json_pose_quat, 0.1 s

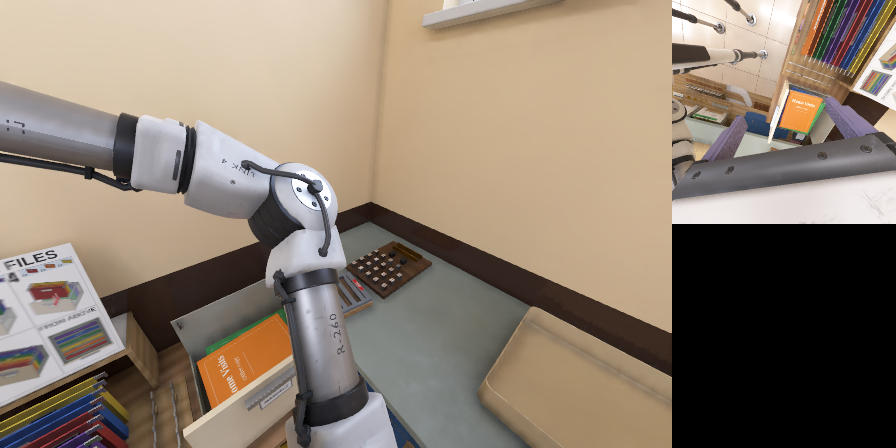R 232 380 1245, 0 0 -100, 0 100 0, 110. Base. Camera 256 32 1424, 82 30 -49, 35 -94 0
{"arm": {"position": [0.232, 0.380, 1.245], "rotation": [0.000, 0.000, -1.000, 0.000], "gripper": 0.110}, "base": [0.000, 0.000, 0.000]}

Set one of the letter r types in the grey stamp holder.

{"arm": {"position": [0.231, 0.380, 1.245]}, "base": [0.004, 0.000, 0.002]}
